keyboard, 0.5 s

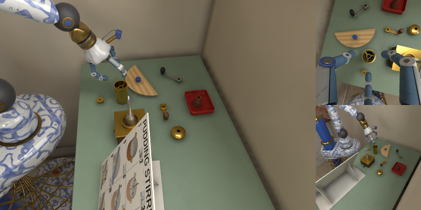R -135 534 625, 41 89 19, -6 24 -97, 71, tips 0 -44 147, 38 22 146, -37 22 146. Base. Camera 699, 3 75 66, 100 -4 0

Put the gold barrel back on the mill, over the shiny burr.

> f18 q1 l1
